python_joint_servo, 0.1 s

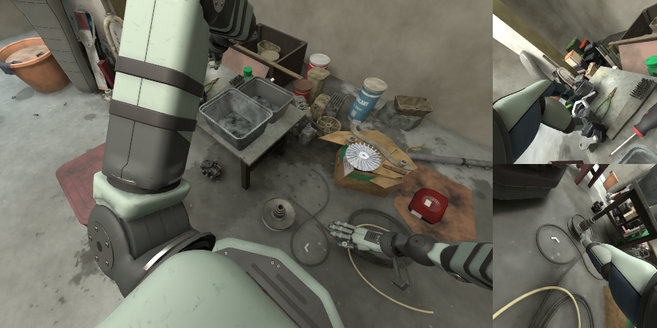R joints 101 -1 -3 86 -38 -14 -84, 448 -91 101, 1 -6 -100, -8 100 -6, 24, tips 47 87 63, 22 118 84, 4 129 86, -15 122 81. L joints 142 14 -21 90 36 -13 37, 502 567 424, 9 22 -97, -15 -96 -23, 29, tips 12 -18 104, 20 -60 105, 6 -60 105, -8 -36 47. Torso joints 85. Head 43 56. Camera 105 49 806, 41 38 -83, 68 -73 0
right.servo_j([1.771, -0.023, -0.050, 1.505, -0.661, -0.242, -1.469])
right.gripper.move(0.024)
right.move_thumb(0.047, 0.087, 0.063)
right.move_index(0.022, 0.118, 0.084)
right.move_middle(0.004, 0.129, 0.086)
right.move_ring(-0.015, 0.122, 0.081)
left.servo_j([2.487, 0.237, -0.375, 1.562, 0.633, -0.224, 0.640])
left.gripper.move(0.029)
left.move_thumb(0.012, -0.018, 0.104)
left.move_index(0.020, -0.060, 0.105)
left.move_middle(0.006, -0.060, 0.105)
left.move_ring(-0.008, -0.036, 0.047)
torso.move(0.085)
head.move(0.750, 0.978)

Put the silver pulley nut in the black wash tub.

right.move_index(0.023, 0.121, 0.080)
right.move_ring(-0.015, 0.121, 0.082)
left.servo_j([2.460, 0.356, -0.451, 1.473, 0.489, -0.127, 0.480])
left.gripper.move(0.015)
left.move_thumb(0.014, -0.031, 0.101)
left.move_index(0.019, -0.054, 0.104)
left.move_middle(0.005, -0.054, 0.103)
